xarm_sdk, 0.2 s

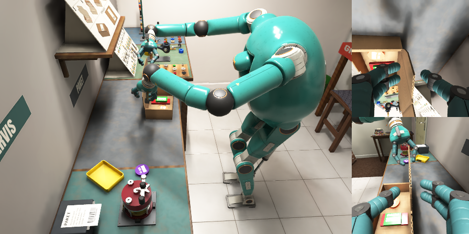R 631 -112 234, 2 93 -36, 100 -1 1, 33, tips 0 -26 146, 12 24 146, -12 25 147. L 624 121 172, 27 -50 -82, 96 13 24, 34, tips 0 26 146, 12 -25 147, -12 -25 147. Base. Camera 448 1083 838, 2 -77 -63, -100 -3 0
right.set_servo_cartesian([630.9, -112.2, 234.1, 178.1, -68.8, 91.0])
right.set_gripper_position(226)
right.move_thumb(0.0, -26.0, 145.6)
right.move_index(11.5, 24.4, 146.4)
right.move_middle(-11.5, 24.8, 146.8)
left.set_servo_cartesian([624.4, 121.4, 171.7, 163.8, 31.0, 89.3])
left.set_gripper_position(227)
left.move_thumb(0.0, 26.0, 145.6)
left.move_index(11.5, -25.0, 146.8)
left.move_middle(-11.5, -24.7, 146.8)
base.move(0.0, 0.0, 0.0)

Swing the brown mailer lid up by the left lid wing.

right.set_servo_cartesian([630.8, -111.8, 233.4, 178.1, -68.8, 90.9])
right.set_gripper_position(228)
right.move_thumb(0.0, -26.2, 145.6)
right.move_index(11.5, 24.7, 146.5)
right.move_middle(-11.5, 25.1, 146.8)
left.set_servo_cartesian([629.1, 114.2, 159.4, 163.7, 31.0, 89.3])
left.set_gripper_position(230)
left.move_thumb(0.0, 26.3, 145.7)
left.move_index(11.5, -24.5, 146.1)
left.move_middle(-11.5, -25.0, 146.9)
base.move(-0.1, 0.0, 0.0)
